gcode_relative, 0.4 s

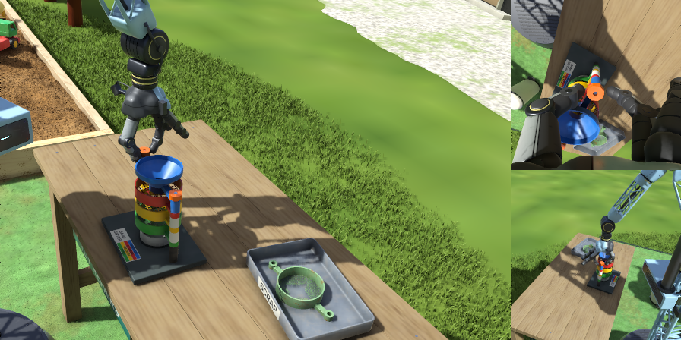R 305 451 986, 1 0 -100, 0 100 0, 37, tips 0 -31 175, 30 124 158, 0 29 178, -30 122 159. Base. Camera 1096 -392 1652, -41 75 -52, 83 54 12

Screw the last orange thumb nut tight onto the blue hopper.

G91 G1 X0.0 Y-0.2 Z0.4 A0.1 B0.3 C30.2 S26.4
M100 (thumb) 0.0 6.5 0.7
M100 (middle) 0.0 -6.9 -0.1
M100 (ring) 0.0 -0.8 1.2
